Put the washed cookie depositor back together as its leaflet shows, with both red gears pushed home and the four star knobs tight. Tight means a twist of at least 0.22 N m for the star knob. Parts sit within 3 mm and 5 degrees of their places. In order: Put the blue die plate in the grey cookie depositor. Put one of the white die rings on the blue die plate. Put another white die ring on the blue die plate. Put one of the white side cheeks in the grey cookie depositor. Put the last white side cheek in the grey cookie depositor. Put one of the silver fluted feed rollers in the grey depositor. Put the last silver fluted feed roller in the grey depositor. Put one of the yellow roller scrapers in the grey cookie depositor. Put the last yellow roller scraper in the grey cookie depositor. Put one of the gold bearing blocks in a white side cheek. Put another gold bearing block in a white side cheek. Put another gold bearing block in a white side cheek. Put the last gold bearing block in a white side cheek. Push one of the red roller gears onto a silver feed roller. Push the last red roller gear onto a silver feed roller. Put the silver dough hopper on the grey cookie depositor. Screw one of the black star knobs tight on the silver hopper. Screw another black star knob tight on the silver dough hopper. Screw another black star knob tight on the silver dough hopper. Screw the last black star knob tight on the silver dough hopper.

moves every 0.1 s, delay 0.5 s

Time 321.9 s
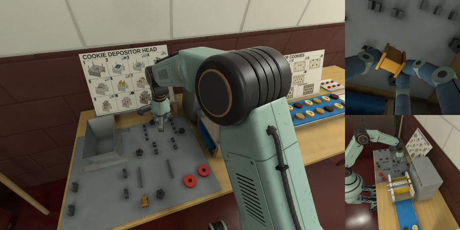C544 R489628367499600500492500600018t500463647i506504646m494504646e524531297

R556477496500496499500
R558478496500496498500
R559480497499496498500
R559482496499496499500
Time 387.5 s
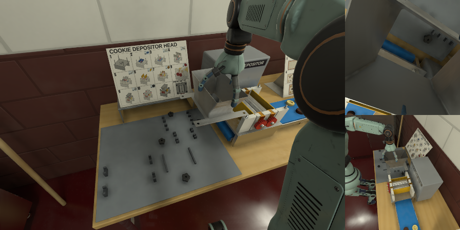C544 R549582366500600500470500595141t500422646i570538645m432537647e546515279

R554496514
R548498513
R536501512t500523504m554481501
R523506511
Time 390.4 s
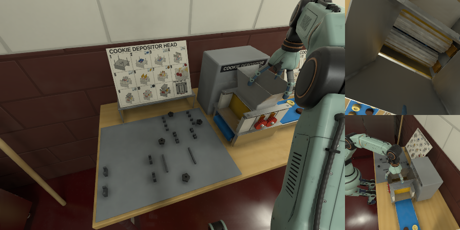C544 R602587381501600500471501596141t500423646i571539645m433537647e567532301

Rt500518504i446484503m556483501
hold
R500496499
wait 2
R500499499t500517504m556484501
R500501499
R500501499
R500500500
R500500500
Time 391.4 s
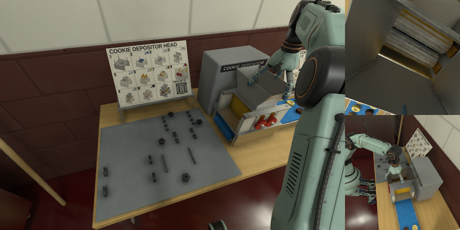C544 R602588381501600500471501596141t500423646i571539645m433537647e567531301

R500500499
R499499499t500516504m557484501
hold
R500499499
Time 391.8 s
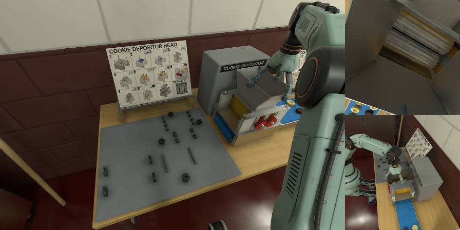C544 R602589381501600500471500596141t500423646i571539645m433538647e567531301

hold
hold
R500502499500500499500t500508502i474489506m528489505
Rt500501500i500500501m500500501
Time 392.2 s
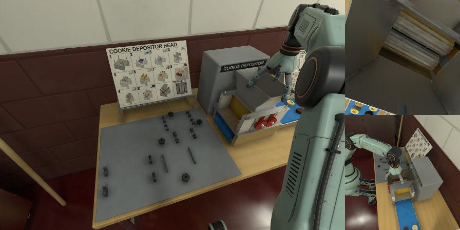C544 R602590381501600500471500596141t500422646i571539645m433538647e567531301

Rt500498500i501501501m498501501
Rt500496500i502501501m498502500
Rt500490497i505503498m494504497
R500502500500500500500t500482490i510507492m488509490
Rt500486492i510508492m487510489
Rt500493495i506505494m492506493
Ri501501499m498501499
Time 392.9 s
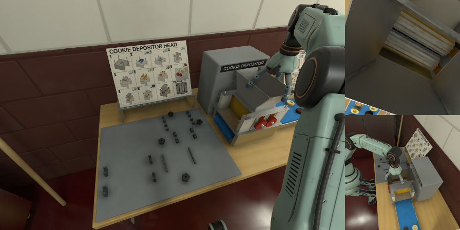C544 R602590381501600500471501596142t500421645i575541644m428540646e567531301

Rt500501501i498499501
Rm502499502
hold
R500494500
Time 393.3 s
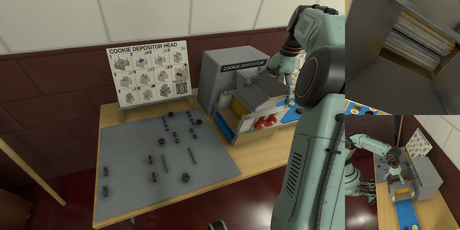C544 R602591381501600500471500596142t500405638i583547638m418547639e567531301

R500482500
R500474500
R500471500
R500478500
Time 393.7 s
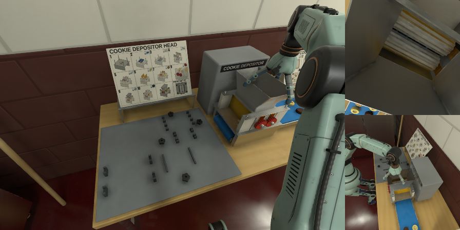C544 R602591381501600500471500596142t500404638i584548637m416549637e567531301

R500490500
hold
hold
hold
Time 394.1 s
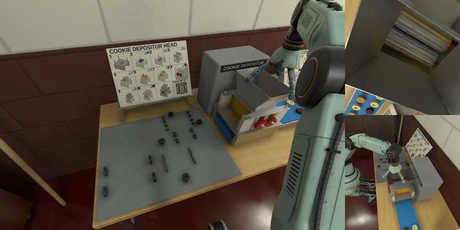C544 R602584381501600500471500596142t500404638i584548637m417548638e568532302

hold
hold
R500501501
hold
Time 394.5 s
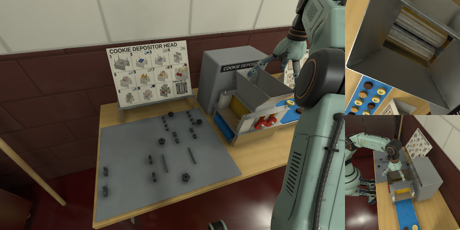C544 R602578381501600500471500596142t500404638i584548637m417548638e569533303

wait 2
R485499501t500512508i489494508m512493508
R469499503501500499500
R453499504502500498500t500512507i489494508m511493507
R444502504503500497500t500510502i490494504m509494503
R440506504504500497500t500508501i490494502m509495502
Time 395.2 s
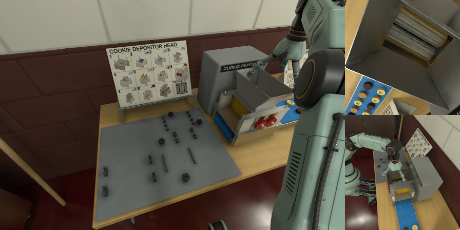C544 R602578382501600500471500596142t500404638i584548637m417548638e569533303

R438511503504500497500i490494501m512493501
R438518504504500497500t500502500i490494500m510494500
R442523505504499497500t500503500i490494500m510494500
R444529507504499497500t500509500i491495500m509495500
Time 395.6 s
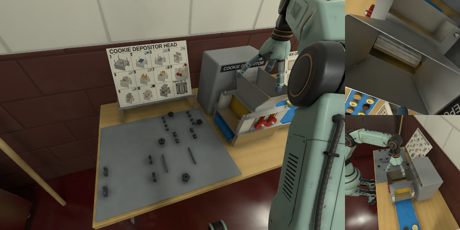C544 R587578383504600502471499596142t500417646i573542645m428542646e562529300

R446533509504500498500t500510500i490494500m510494500
R448538511504500498500t500510500i490494500m510494500
R451540513503500498500t500509500i490494500m510494500
R454540515503500498500t500508500i490494500m510494500
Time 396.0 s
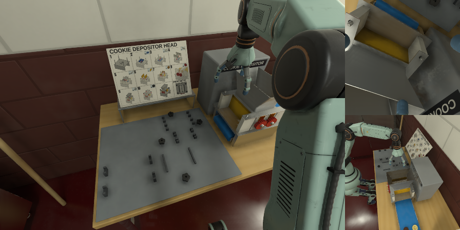C544 R561585385509599508471495595125t500424647i560534647m442534647e550523294

R455542517503500498500t500509500i490494500m510494500
R457543519503499498500t500509500i490494500m510494500
R459544520503499499500t500510500i490495500m505497500
R460545521503500499500t500509500i495498500m505497500
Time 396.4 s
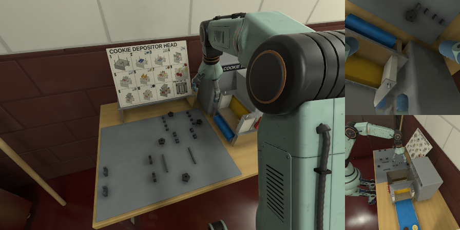C544 R538600389514598513470492595100t500436647i548528647m453527647e541525295

R462545522503500498500t500511500i496498500m504498500
R465543522t500512500
R469540521503499499500t500503499i494496498m506497498
R477534517503500499500t500513497i482489494m518490494
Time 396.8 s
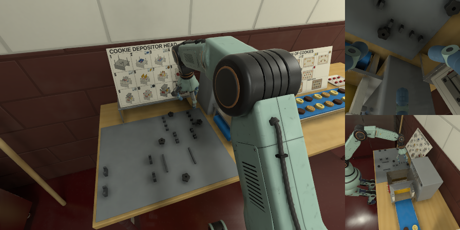C544 R518618397518597517469489595075t500447647i537521647m464520647e532534304

R483529513502500499500t500504499i496497499m504498499
R492523508t500512498i490495497m510494497
R498517503t500497501i510506503m490506503
R500509501
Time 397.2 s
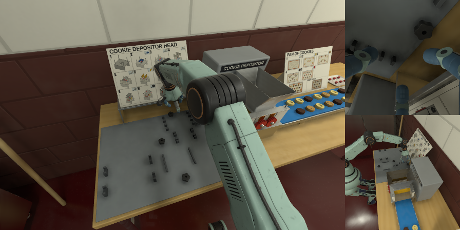C544 R502637406521596519469488594059t500460647i532519647m468518647e522551315

hold
Rt500498501
hold
R501501500
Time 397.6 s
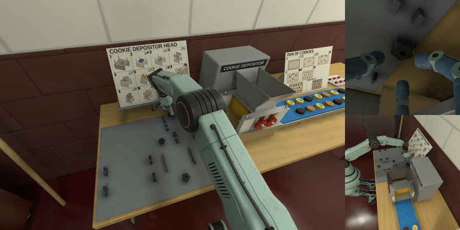C544 R496649411522595521469486594037t500469645i521512644m479512644e517565320

R501505500
R501509501
R501512501
R501513500
R500512500
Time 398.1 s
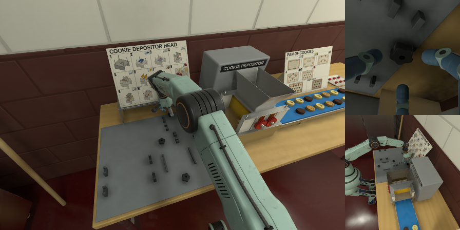C544 R496650411522595522469486594056t500464647i531518647m469518647e516566321

R500509500
R500506500
hold
R500501500
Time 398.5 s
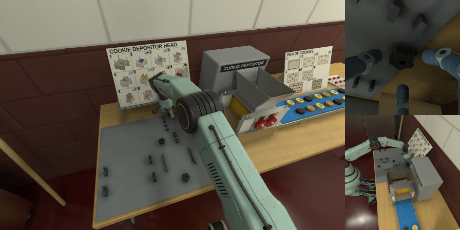C544 R497654411522595522469486594056t500464647i531518647m469518647e516567322

hold
Rt500505500i496497500m504497500
hold
Rt500505500i496497500m504497500
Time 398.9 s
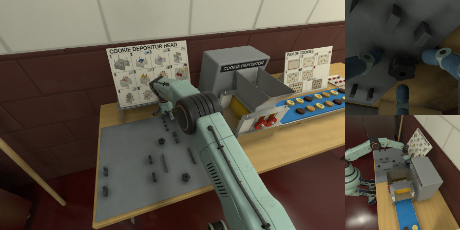C544 R497657411522595522469486594056t500464647i531518647m469518647e516569322

Rt500505500i496498500m504498500
Rt500505500i496498500m504498500
Rt500505500i496498500m504498500
Rt500505500i496498500m504498500
Rt500505500i496498500m504498500
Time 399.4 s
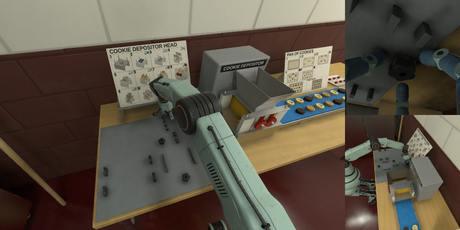C544 R497658411522595522469486594048t500468647i528516647m472516647e516569322

Rt500505500i496498500m504498500
Rt500501500i496497500m504497500
Rt500504498i494496497m506496497
Rt500509496i488493494m512493494
